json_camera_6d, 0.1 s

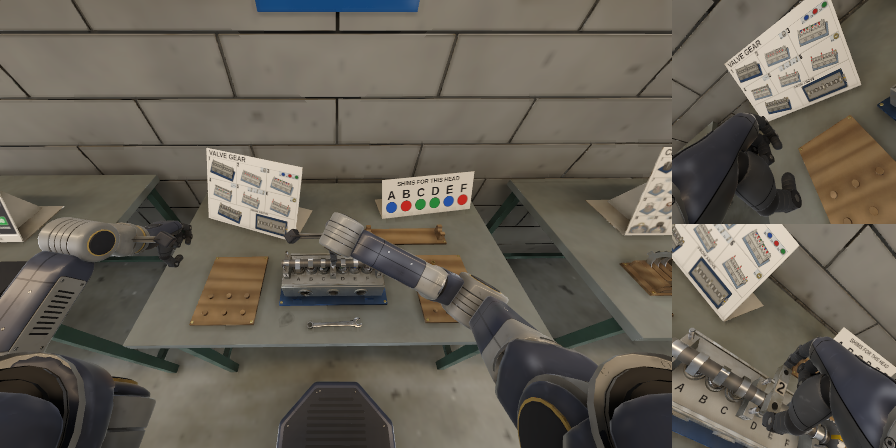R -7 72 650, 0 66 75, -1 -75 66, 43, tips 15 7 125, 15 85 126, 6 45 62, -10 43 56, -22 42 51. L -402 75 597, 0 66 76, 1 76 -66, 20, tips 17 -22 106, 17 -72 108, 6 -43 74, -10 -40 66, -22 -39 60. Base. Head 0 49. Camera 742, 0 -66 -75
{"right": {"position": [-0.007, 0.072, 0.650], "rotation": [-1.000, 0.009, -0.010, -0.014, -0.752, 0.659], "gripper": 0.043, "thumb": [0.015, 0.007, 0.125], "index": [0.015, 0.085, 0.126], "middle": [0.006, 0.045, 0.062], "ring": [-0.010, 0.043, 0.056], "little": [-0.022, 0.042, 0.051]}, "left": {"position": [-0.402, 0.075, 0.597], "rotation": [1.000, -0.008, 0.007, 0.011, 0.755, -0.655], "gripper": 0.020, "thumb": [0.017, -0.022, 0.106], "index": [0.017, -0.072, 0.108], "middle": [0.006, -0.043, 0.074], "ring": [-0.010, -0.040, 0.066], "little": [-0.022, -0.039, 0.060]}, "base": [0.000, 0.000, 0.000], "head": [0.001, 0.851]}

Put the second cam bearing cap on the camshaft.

{"right": {"position": [-0.010, 0.083, 0.662], "rotation": [-1.000, 0.009, -0.014, -0.016, -0.753, 0.658], "gripper": 0.028, "thumb": [0.016, 0.019, 0.124], "index": [0.016, 0.073, 0.125], "middle": [0.006, 0.045, 0.062], "ring": [-0.010, 0.043, 0.055], "little": [-0.022, 0.042, 0.051]}, "left": {"position": [-0.401, 0.075, 0.597], "rotation": [1.000, -0.007, 0.008, 0.011, 0.755, -0.655], "gripper": 0.021, "thumb": [0.017, -0.022, 0.106], "index": [0.017, -0.072, 0.108], "middle": [0.006, -0.043, 0.074], "ring": [-0.010, -0.040, 0.066], "little": [-0.022, -0.039, 0.060]}, "base": [0.000, 0.000, 0.000], "head": [0.001, 0.851]}
